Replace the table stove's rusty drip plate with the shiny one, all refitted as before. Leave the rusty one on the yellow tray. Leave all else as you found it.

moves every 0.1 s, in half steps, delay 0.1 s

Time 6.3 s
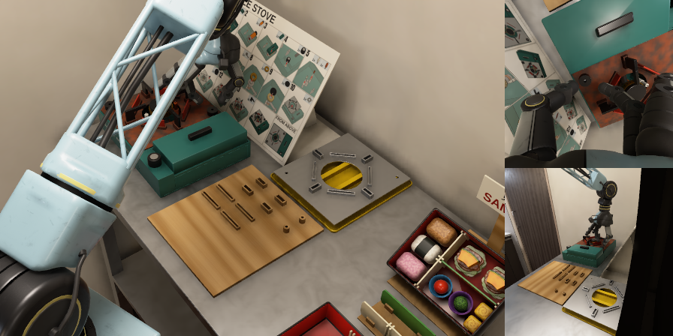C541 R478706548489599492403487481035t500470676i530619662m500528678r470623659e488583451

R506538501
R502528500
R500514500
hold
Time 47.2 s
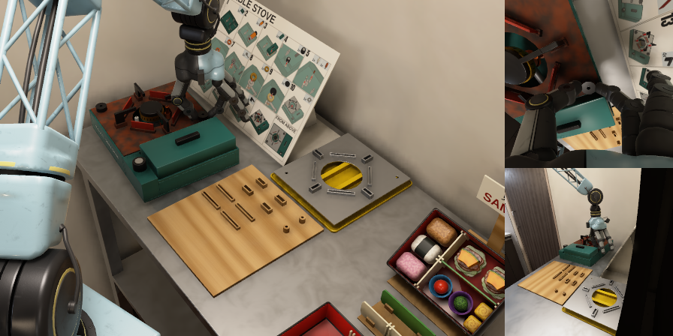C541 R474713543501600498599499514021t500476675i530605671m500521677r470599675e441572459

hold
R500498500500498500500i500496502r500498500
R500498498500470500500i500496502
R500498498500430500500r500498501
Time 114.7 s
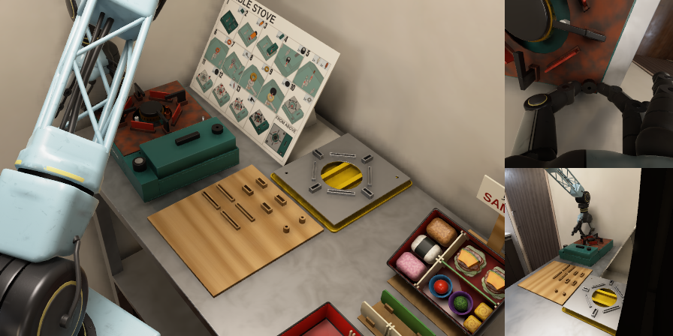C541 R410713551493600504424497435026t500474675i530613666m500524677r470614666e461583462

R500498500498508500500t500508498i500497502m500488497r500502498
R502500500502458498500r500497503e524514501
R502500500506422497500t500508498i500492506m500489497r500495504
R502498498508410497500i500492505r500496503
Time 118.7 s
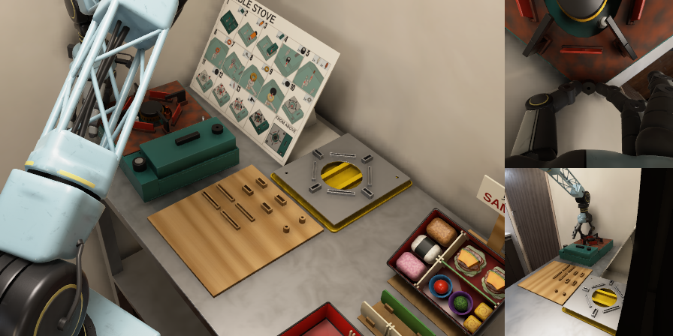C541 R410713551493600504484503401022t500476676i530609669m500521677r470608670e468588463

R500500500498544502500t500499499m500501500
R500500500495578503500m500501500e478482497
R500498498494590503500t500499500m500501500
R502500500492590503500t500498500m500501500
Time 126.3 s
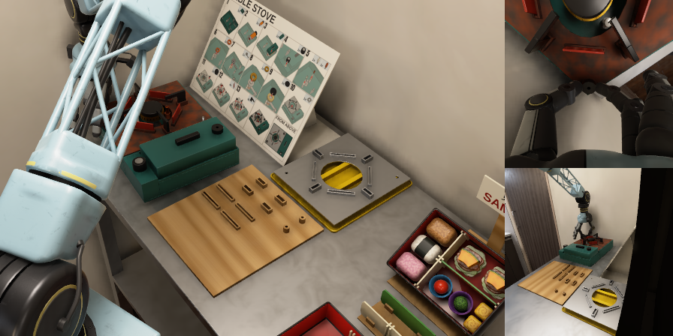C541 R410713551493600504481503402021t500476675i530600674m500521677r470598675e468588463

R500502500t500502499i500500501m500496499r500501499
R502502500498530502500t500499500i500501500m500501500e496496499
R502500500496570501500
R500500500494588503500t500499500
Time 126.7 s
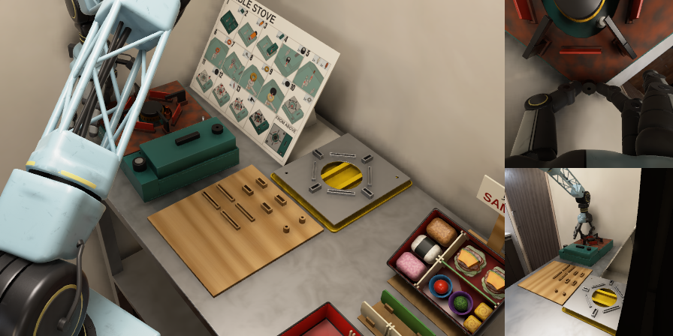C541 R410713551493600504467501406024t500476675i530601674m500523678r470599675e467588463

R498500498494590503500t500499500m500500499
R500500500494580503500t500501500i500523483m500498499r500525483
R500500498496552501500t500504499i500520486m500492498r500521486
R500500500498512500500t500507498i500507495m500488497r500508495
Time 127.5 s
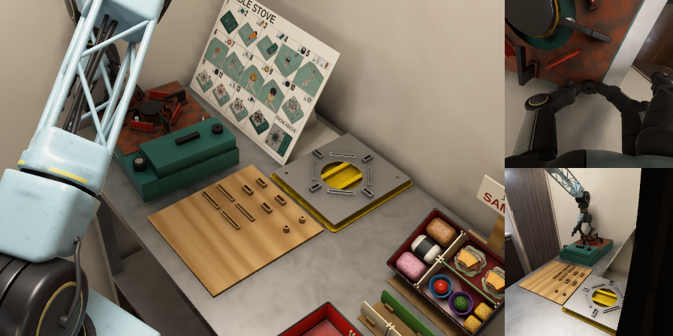C541 R410713551493600504442499418021t500477675i530610668m500521677r470611668e462584462

R500498500505428497500i500492505r500492505
R500496500502462498500i500492505r500492505
R500494500502490500500i500492504r500494503
hold
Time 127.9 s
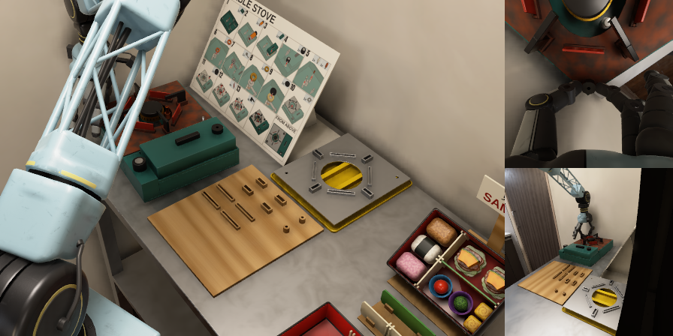C541 R410713551493600504481502402021t500476675i530600674m500521677r470601674e468588463

hold
Ri500497501r500497501
hold
R500498498500498500500t500504499i500499500m500494498
R500500500502492500500t500501500i500502500m500499500r500502499
R502502500500506500500t500499500i500502499m500501500
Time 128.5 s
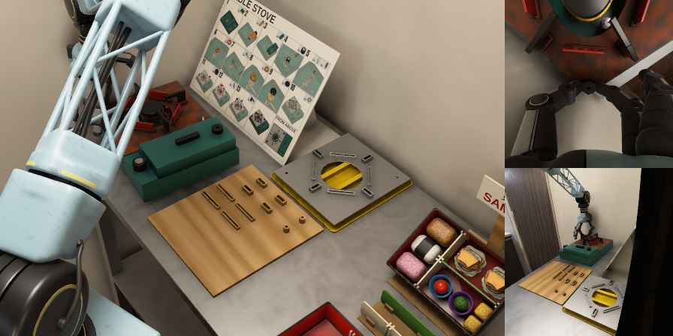C541 R410713551493600504481502402022t500476676i530594676m500521677r470596675e468588463

R502502498496546501500e490494499
R500502500494580503500t500499500m500501500
R498500500494590503500t500498500
R500500498494590503500t500499500i500508496m500501500r500508496
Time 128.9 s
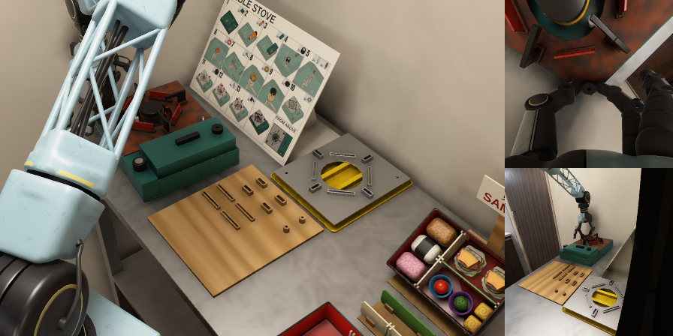C541 R410713552493600504453500412025t500475676i530596675m500524678r470598675e465586462

R500500500495570503500t500504499i500527483m500495499r500525484
R502500500496538501500t500507498i500520488m500490497r500517489
R500500500500492500500t500509497i500504498m500487495r500502499
R500500500505444497500i500492505m500488496r500492506
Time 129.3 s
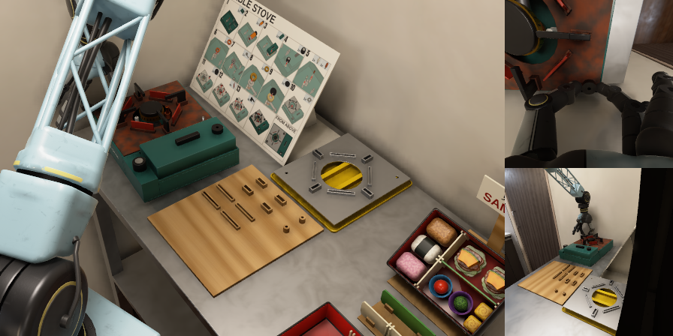C541 R410713551493600504416496446023t500476675i530616664m500522678r470617664e460582462

R500498498506416497500t500508498m500488496r500492505
R500498500506408497500i500492505r500492505
R500498500506412497500i500492505r500493504
R502496500506440499500i500492505r500492505
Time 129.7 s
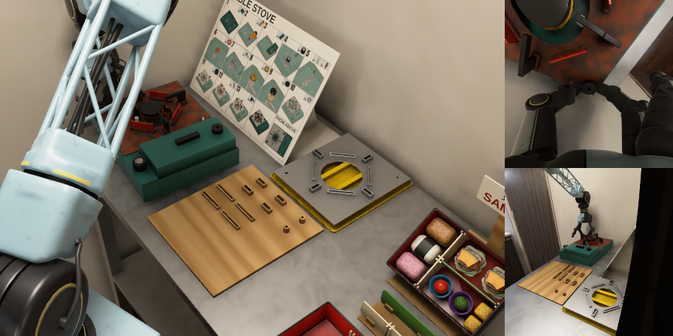C541 R410713551493600504456500410021t500477675i530608669m500521677r470607670e465586463

R500496500i500492504r500493504
R500496498500496500500
Ri500495502
hold
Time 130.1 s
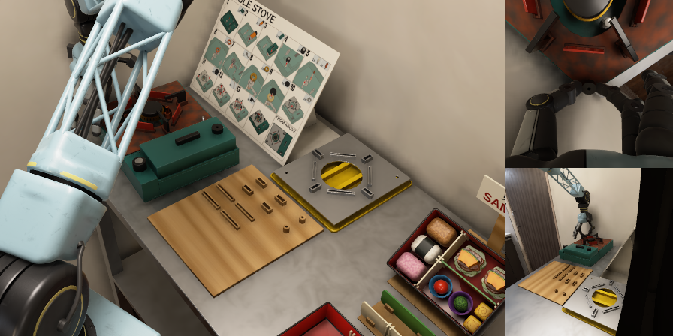C541 R410712551493600504481503402021t500477675i530598675m500521677r470599675e468588462

hold
R500498500
Ri500499501r500498500
R500490500
R500478500r500498501
R502462498i500499500r500498501
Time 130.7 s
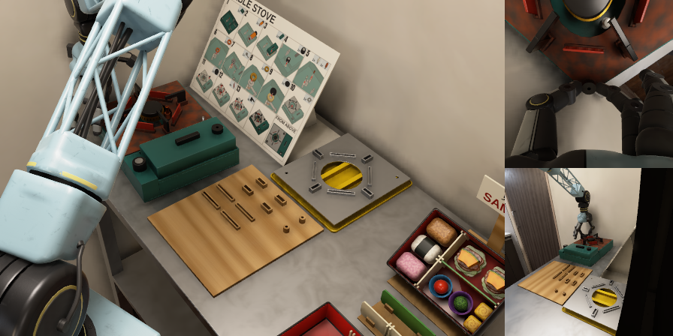C541 R410711551493600504481502402021t500477675i530595676m500521677r470597675e468587462

R505452497500502500500
R514454484500514500500
R529464468500532500500
R547478452500550500500e516440458
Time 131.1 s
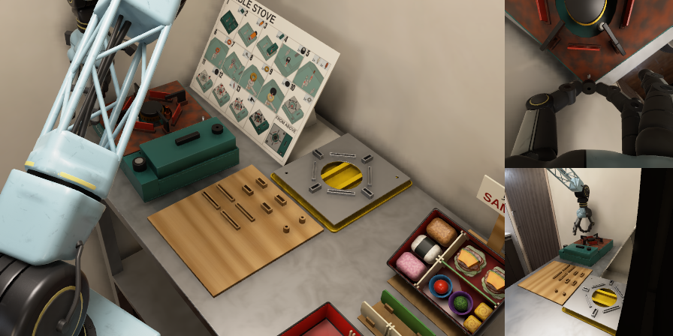C541 R411703550493600504477503403021t500477675i530594676m500521677r470595676e469581458

R561492438498562500500e515434452
R568500430498568498500e507432446
R568500430498570498500
R566498430498570500500
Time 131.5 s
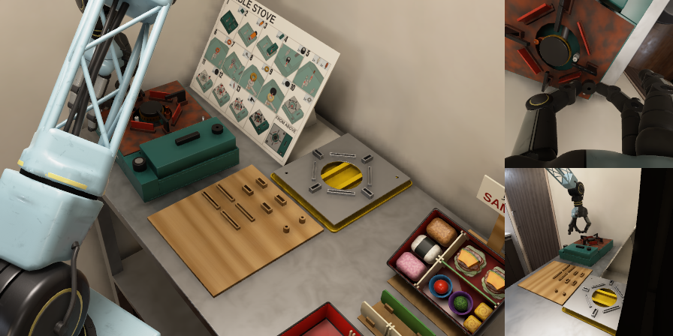C541 R423700537496600507437503422021t500477675i530594676m500521677r470595676e471567448

R566498432498570500500
R568498432498568498500
R566500430498568498500
R566500430498570500500
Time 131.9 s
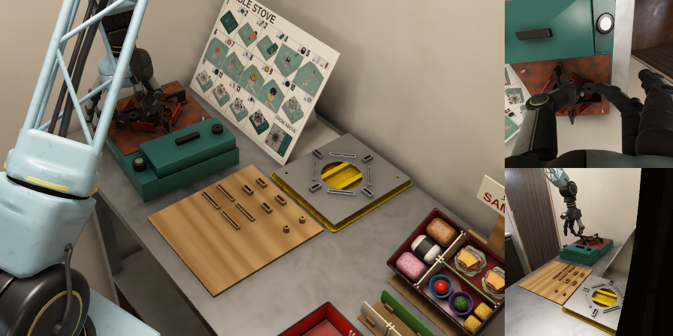C541 R438700522501600508407503465021t500477675i530594676m500521677r470595676e469554437

R566500432498568500500
R554506447498554498500
R535518464498536498500
R517526482498518498500
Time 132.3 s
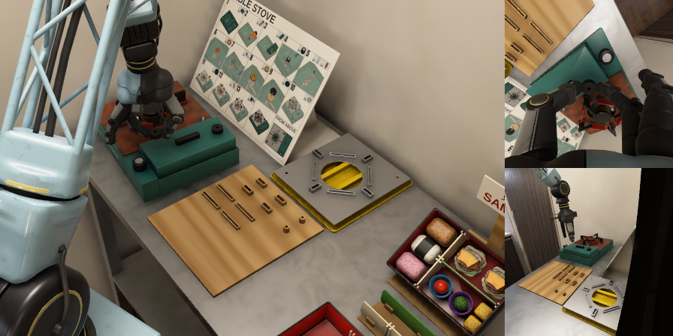C541 R452701507505600507401504516021t500477675i530594676m500521677r470595676e465545428

R505530495
R500526500500500500500
R500518500
R500510500
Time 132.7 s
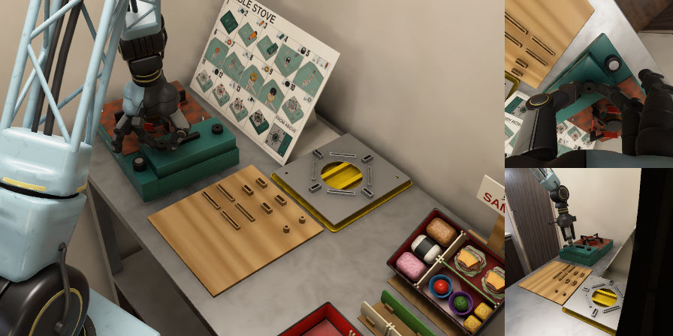C541 R453706506505600506402504521021t500477675i530594676m500521677r470595676e464547431

hold
R500500500
hold
Rt500507498m500491498
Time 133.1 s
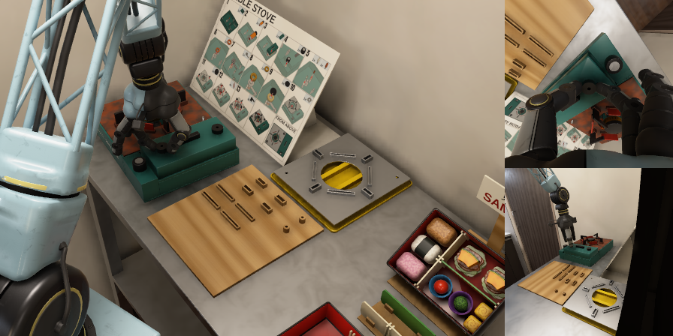C541 R453708506505600506402504521021t500477675i530594676m500521677r470595676e464548432

Rt500503499m500496499
Rt500499500m500500499
Rm500500499
Rt500499500
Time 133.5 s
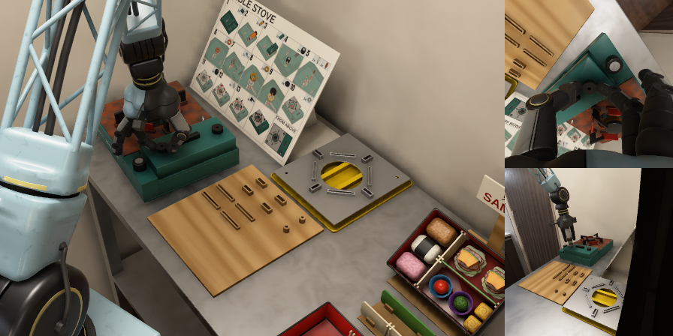C541 R453708506505600506402504520023t500477676i530594676m500523678r470595676e464548432

Rt500499500m500501500
Rt500497500m500502500
Rt500494500i500507497m500505500r500507497
Ri500518490r500517491
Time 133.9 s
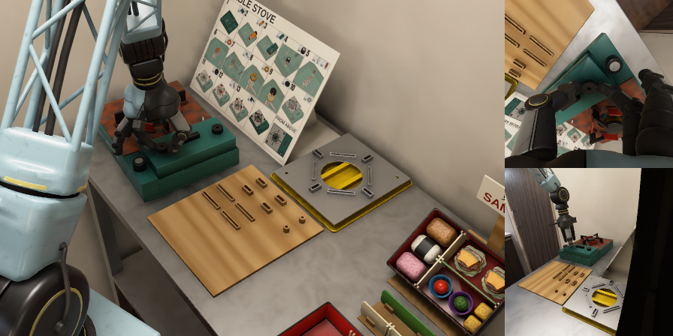C541 R453708506505600506402504520026t500475676i530594676m500524677r470595676e464548432

Ri500520489m500503501r500522486
Ri500518488r500519487
R500492500i500513490r500513490
R500482500i500509492r500508494
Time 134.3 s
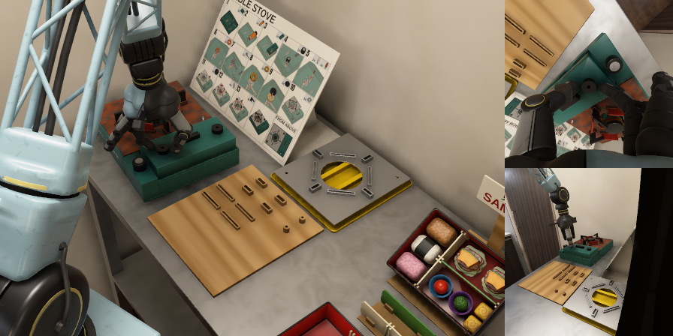C541 R453708506505600506402504520035t500470676i530615665m500528678r470616664e464548432

R500472500i500506495r500505496
R500468500
R499470506500506500500i500502499
R496476512500512500500
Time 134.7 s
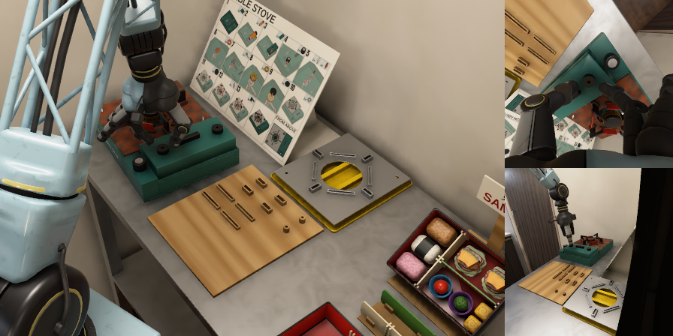C541 R453702506505600507402504521035t500470676i530624657m500528678r470625657e464545428

R492486529500530502500
R488496545497550504500
R484500556497560504500
R482502560500562502500i500502498
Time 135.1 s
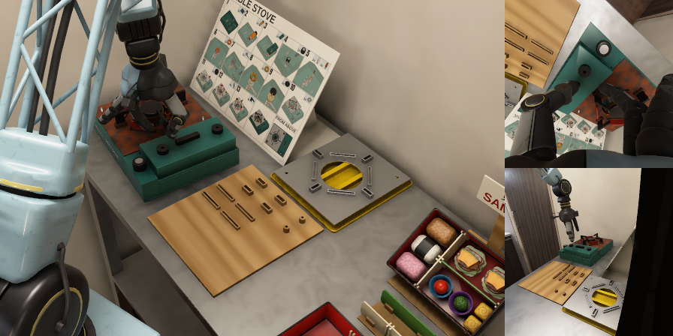C541 R451699513505600504412503547035t500470676i530623658m500528678r470625657e460547433

R482500560500564502500
R482500558499564504500
R484500560501562504500
R484500558501562504500
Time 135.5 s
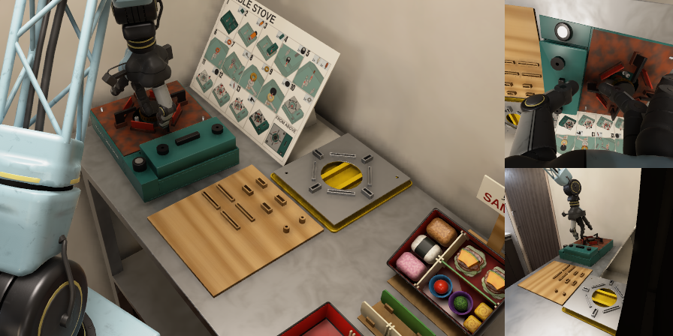C541 R448699525504600501440502580035t500470676i530623659m500528678r470625657e454552439

R484498558499564504500
R484500560500564502500
R484500556500560502500
R485500550500554502500
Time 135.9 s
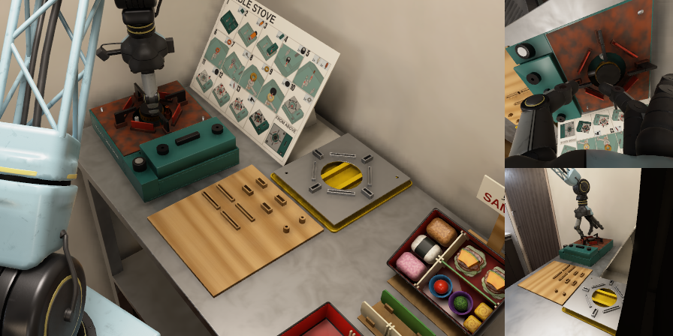C541 R445699538502600499484501599035t500470676i530623659m500528678r470625657e448559447

R490500541502544502500
R492500529502530502500
R494500513502516502500
hold
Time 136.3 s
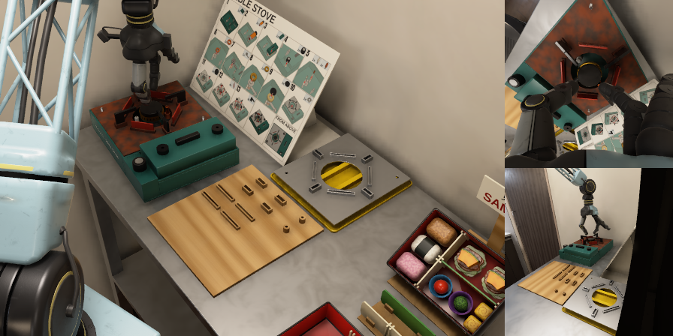C541 R442699548500600499519501598035t500470676i530623659m500528678r470625657e443565453

hold
hold
Rt500494503i500499501m500507502r500497503
Rt500475506i500490508m500525505r500487510
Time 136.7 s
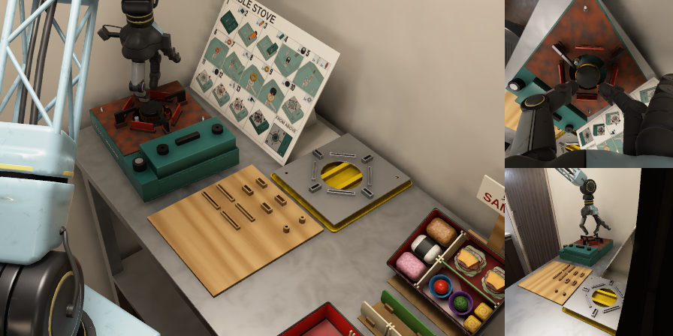C541 R442699548500600500520500598035t500470676i530623659m500528678r470625657e443564453

Rt500457505i500481513m500543504r500475517
Rt500446498i500473516m500546499r500471517
Ri500477512m500539495r500478511
Rt500475494m500523495
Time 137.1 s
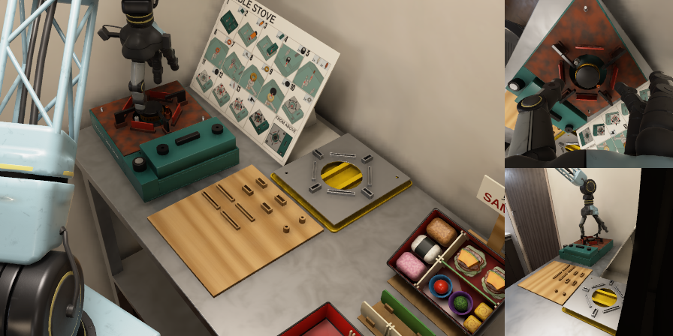C541 R442699548500600500520500598112t500433682i530605672m500568683r470602673e443564453

Rt500488496
Rt500495498
Rt500498499i500498501m500500499r500498501
R502516500500502498500t500503499i500495500m500496499r500494500
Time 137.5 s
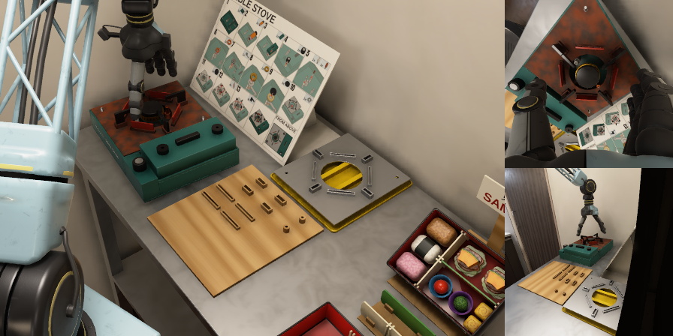C541 R442699548500600500520500598152t500408677i530591678m500590679r470591678e443564453

R502536498t500507500i500492500m500493500r500492501
R500546498500502498500t500509500i500491500m500495500r500495500
R500546498t500503500i500496500m500495500r500496500
R500536498t500502500i500497500m500496500r500496500
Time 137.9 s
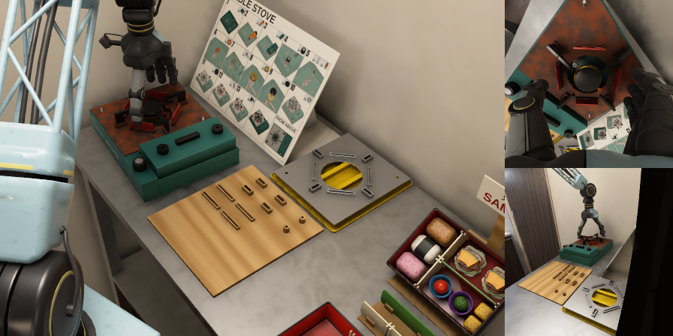C541 R442707548501600500521500598144t500416677i530581679m500583678r470583678e442568456

R502526500t500501500
R502514500t500499500i500501500m500501500r500501500
Rt500504501i500498500m500498500r500499500
R500498500t500501499i500500499m500499500r500500499
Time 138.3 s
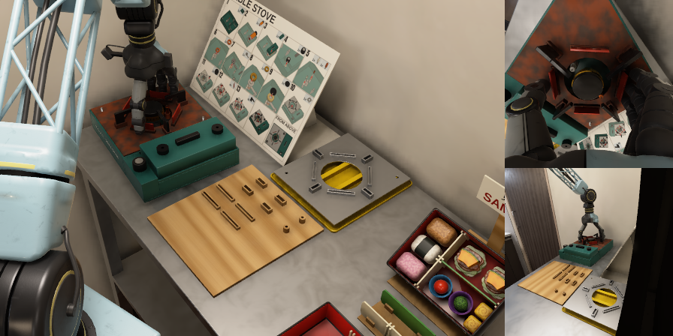C541 R442712548501600500521500598139t500417677i530579679m500579678r470580679e443570457

Rt500504499i500496500m500497500r500496500
Rt500506499i500494500m500494500r500494500
Rt500509500i500491500m500491500r500491500
Rt500509500i500490500m500490500r500490500
Rt500499500i500501500m500501500r500501500
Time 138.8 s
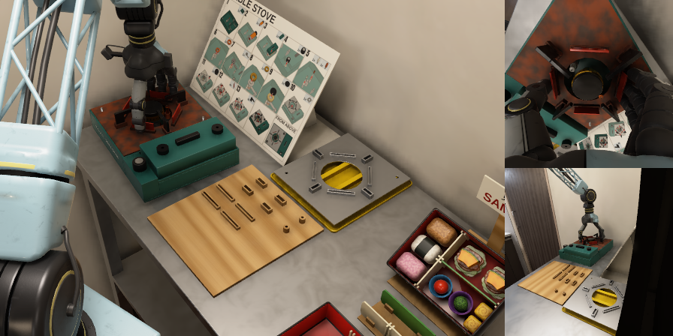C541 R442712548501600500521500598127t500423676i530573678m500573678r470574678e442570457

Rt500502501i500501500m500501500r500502500
Rt500508502i500499501m500499501r500499501
Rt500513502i500495501m500495501r500495501
Rt500512502r500495501
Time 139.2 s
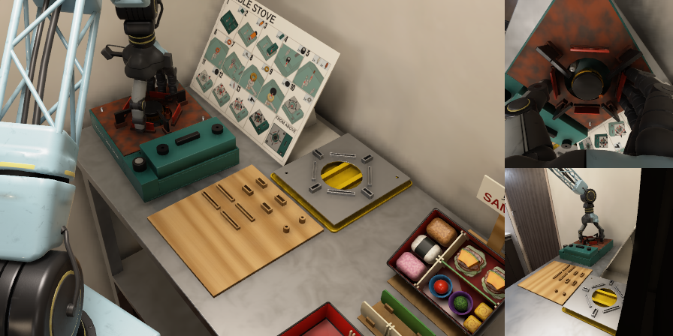C541 R442712547501600500521500598124t500424677i530572679m500572679r470572679e442570457

Rt500514501i500492500m500491500r500492500
hold
Rt500514501i500492500
Ri500493501
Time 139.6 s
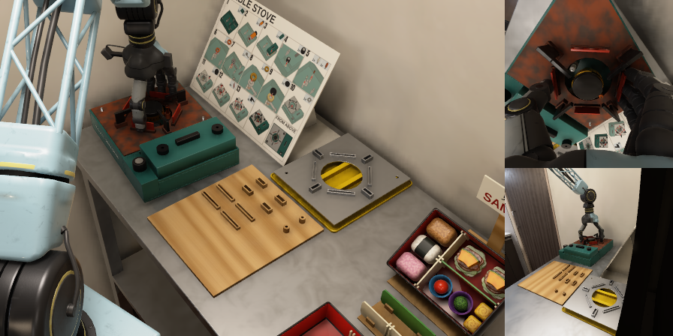C541 R442712548501600500521500598122t500425677i530570678m500571678r470570678e442570457

Rm500493501
hold
R500500500502500500500
Rr500493501
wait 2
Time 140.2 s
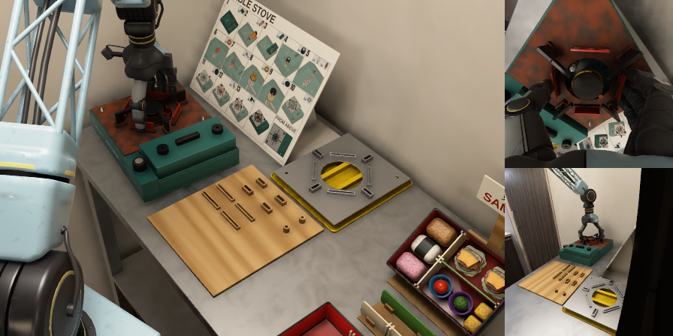C541 R442712548501600500521500598122t500425676i530570678m500571678r470570678e443570457

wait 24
Rm500492501
hold
hold
hold
hold
hold
hold
hold
hold
hold
hold
hold
hold
hold
hold
hold
R500494500
R500488500
R500484500
R498480500
R498478500t500516502i500491501m500491501r500492501
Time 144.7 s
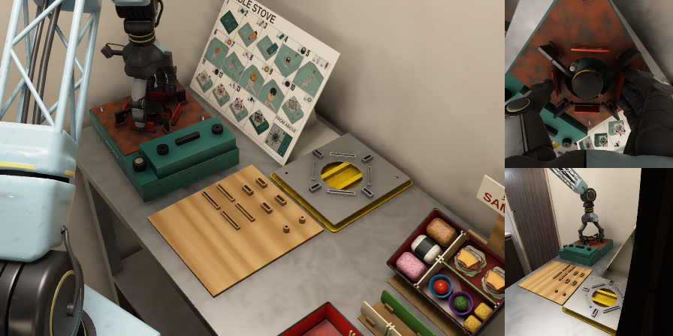C541 R442710548501600500522499598121t500426676i530570678m500570678r470569678e443569457

R500478500t500515501i500492500
R500478498t500509500r500495500
R500474500t500505500i500496500m500496500r500496500
R500480500t500492498i500504499m500504499r500504499
